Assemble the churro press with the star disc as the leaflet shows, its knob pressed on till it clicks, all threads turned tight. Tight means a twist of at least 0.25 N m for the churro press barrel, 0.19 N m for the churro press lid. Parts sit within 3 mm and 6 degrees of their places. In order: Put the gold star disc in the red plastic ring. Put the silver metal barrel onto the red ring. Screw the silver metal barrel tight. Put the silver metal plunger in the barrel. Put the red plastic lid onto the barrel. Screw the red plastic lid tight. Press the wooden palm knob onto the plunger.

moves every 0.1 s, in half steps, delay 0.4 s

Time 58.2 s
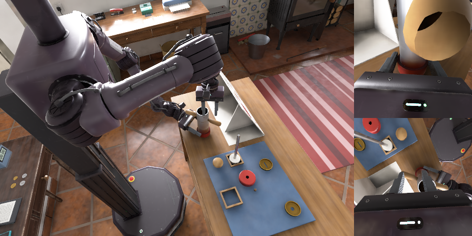C551 R517679398498597477400500509040e504573352 L511727413580524444443500418070e421645473

R528488447483412485500e501470472
R526490451487412483500e519492441
R524492453491412482500e530508407
R522492453493414482500e534526373
R518494459497422482500e522528359
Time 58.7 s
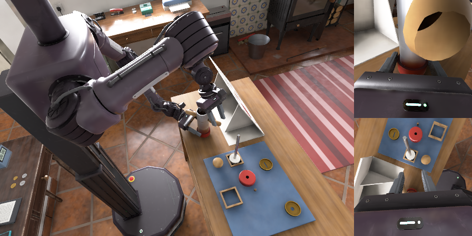C551 R525675384530590469429500430040e501562353 L511727413580524444443500418070e421645473

R514496463499430482500e502508370
R511496468501438484500e483484385
R507496476503452488500e477486399
R503496482502460490500e471514385
R503496484504464492500e458548362
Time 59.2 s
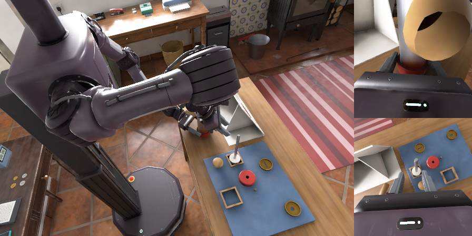C551 R531674372558581500500501400040e507564325 L511727414580524444443500418070e421645473

R503498482504464492500e444564361
R503498480504460492500e430566375
R503498478506454492500e417560388
R503498476508448490500e412552406
R505498478511446488500e423540430
